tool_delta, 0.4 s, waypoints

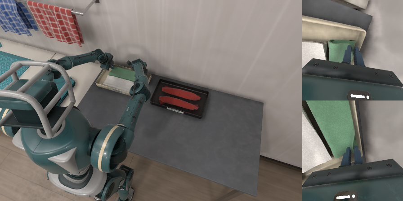R -85 1070 936, 10 91 40, 30 -41 86, 11. L -313 1070 1020, 19 91 37, 30 -42 86, 10. Base. Camera 1122, -2 83 56, 100 3 0

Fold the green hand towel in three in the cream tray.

R500507501495500500504 L500505499497500500507 B500500500
